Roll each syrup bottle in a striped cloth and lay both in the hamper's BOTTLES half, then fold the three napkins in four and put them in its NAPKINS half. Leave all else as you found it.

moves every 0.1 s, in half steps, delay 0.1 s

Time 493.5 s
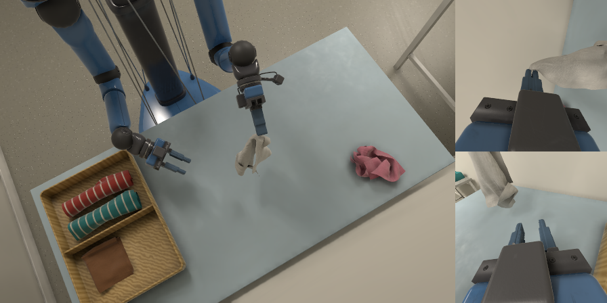C572 R457785329589531466464500407033e376786421 L518732338524535409492594534001e486776435

hold
hold
hold
hold
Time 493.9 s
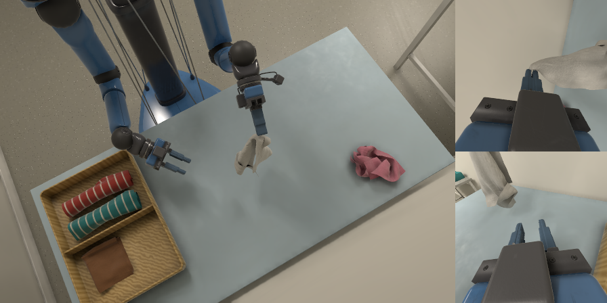C572 R457785329589531466464500407033e376786421 L518732338524535409492594534001e486776435

hold
hold
hold
hold
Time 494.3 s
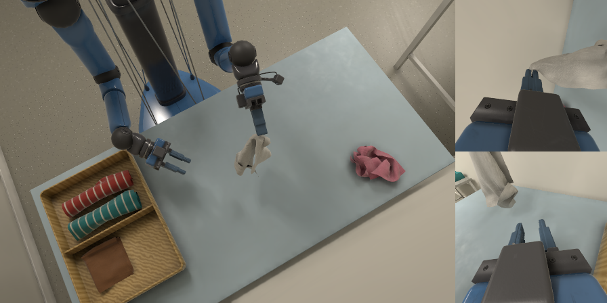C572 R457785329589531466464500407033e376786421 L518732338524535409492594533001e486776435

hold
hold
hold
hold
R502500501498504499500 L498498499500496500500
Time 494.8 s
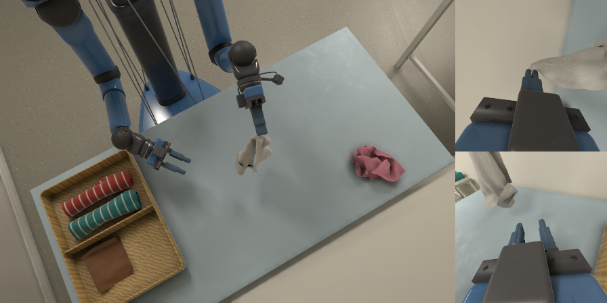C572 R457785329589531466464500407033e376786421 L518732338524535409492594533001e486776435

R504500500496506500500 L498498495500490500500
R509502500493508501500 L497498492500486500500
R511502501491510500500 L498498490500484500500
R513504502489512499500 L496498489498482499500
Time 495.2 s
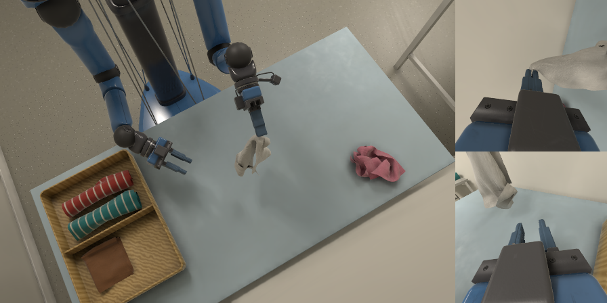C572 R459786329587530460460496409033e374786423 L518732336531535411489594533001e483775433

R514504503488514501503 L494496486498480499500
R516504504488514501500 L494496486500480500500
R517504502488514501500 L494496486500478500500
R517506502488514501500 L493498483500478500500
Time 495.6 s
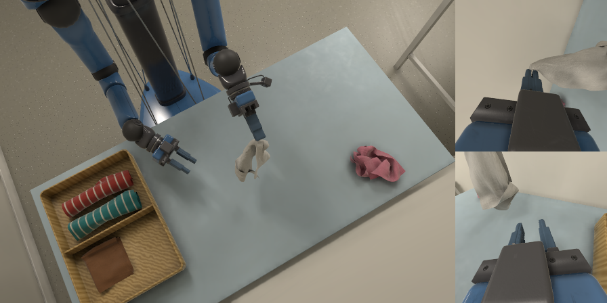C572 R462787329582526449451488414035e372786426 L517732333544534417484594530001e479774430

R517504502488514501500 L492498480500478500500
R519504503488514501500 L493496483500476500500
R519504503487516500500 L492496485500476500500
R519504503487516500500 L493496483500478500500
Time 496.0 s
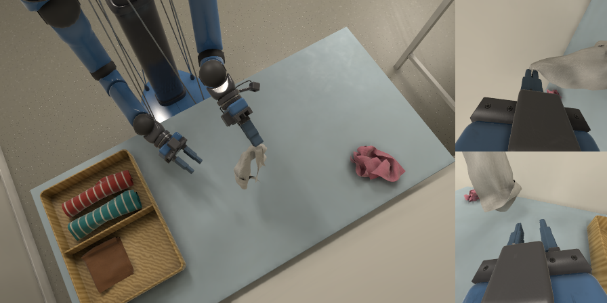C572 R465788330577523440443481420036e371786427 L515731330556534425480594528001e476772425

R518504505488514501500 L493498483500478500500
R515504501488514501500 L492496485500478500500
R515504501489514499500 L492496485500478500500
R516502499489514499500 L492498485500480500500
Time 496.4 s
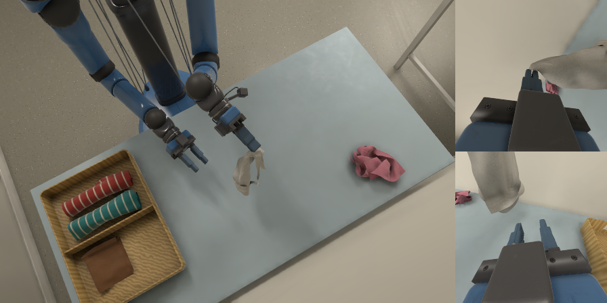C572 R469789330569516430434474429036e370786426 L514730326568534435475594524001e471768419

R519502498488514501500 L494498486500480500500
R520502496488514501500 L494498486500478500500
R520500496488514501500 L493498483500478500500
R519500494488514501500 L491496482500478500500
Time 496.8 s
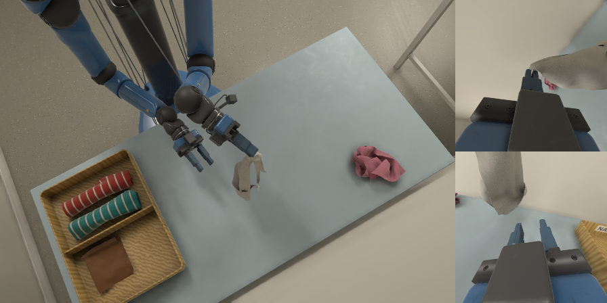C572 R474790330561510422428468439036e373786423 L512730323578534447472594520001e468763413

R519502494487516500500 L493496483500476500500
R521502493487516500500 L493496483500478500500
R523502494487514500500 L493496483500478500500
R521500495488514501500 L493496483500478500500
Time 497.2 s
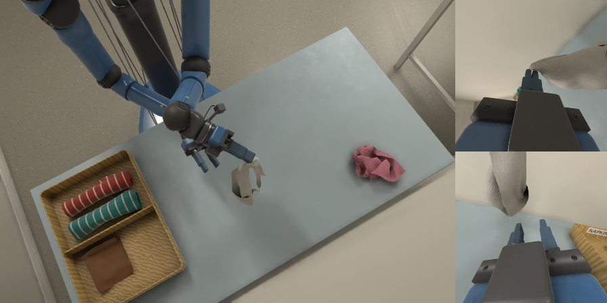C572 R478790329552502415421463451036e379786419 L511729319586534462469594514001e465755406

R519500494488514501500 L492496485500478500500
R519502494488514501500 L491498487500480500500
R516502495490514502500 L493498487499482502500
R515500496491512500500 L495498488499482502500
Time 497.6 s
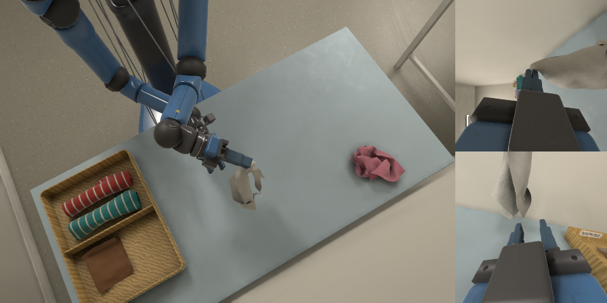C572 R483791327542494410417458464036e387785416 L509729315591534477467594509001e462746399

R513498497491510500500 L496498491500484500500
R510500498493508501500 L496498491500486500500
R508500497494508499500 L496498494500488500500
L496498498
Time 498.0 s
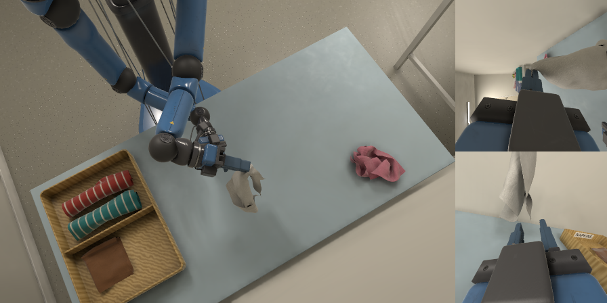C572 R486791327535489407414456473036e393784413 L508729313593534488466594505001e461737394

hold
hold
hold
hold
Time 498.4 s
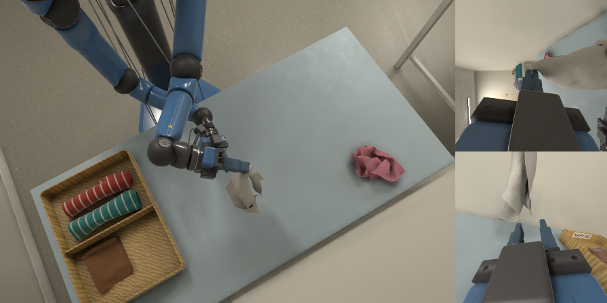C572 R486791326533487407414456476036e395784413 L508729312594534491466594504001e461735393

hold
hold
hold
hold
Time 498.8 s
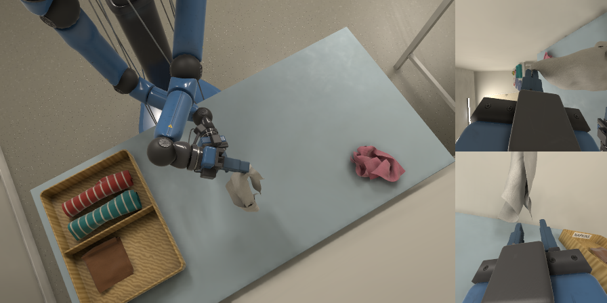C572 R486791326533487407414456476036e395784413 L508729312594534491466594504001e461735393

hold
hold
hold
hold
